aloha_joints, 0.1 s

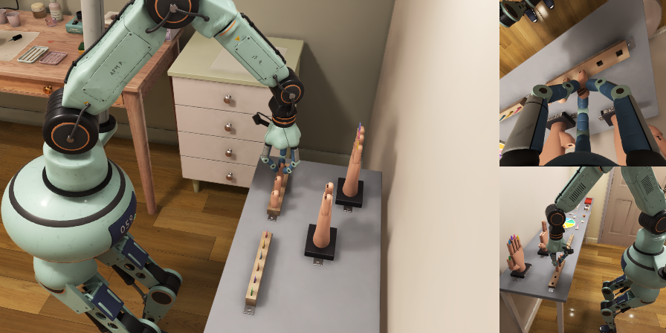R joints -26 28 104 -6 40 -2, 424 214 88, 1 0 -100, 84 54 0, 13, tips 0 -14 146, 13 6 146, -14 8 146. Torso joints 257. Base. Camera 588 -789 938, -19 74 -64, 97 25 1
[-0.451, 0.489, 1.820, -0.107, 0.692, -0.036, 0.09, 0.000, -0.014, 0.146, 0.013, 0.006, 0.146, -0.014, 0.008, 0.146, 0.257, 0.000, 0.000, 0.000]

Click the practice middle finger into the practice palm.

[-0.451, 0.489, 1.820, -0.107, 0.692, -0.036, 0.00, 0.000, -0.005, 0.141, -0.001, 0.000, 0.138, -0.001, 0.001, 0.138, 0.257, 0.000, 0.000, 0.000]
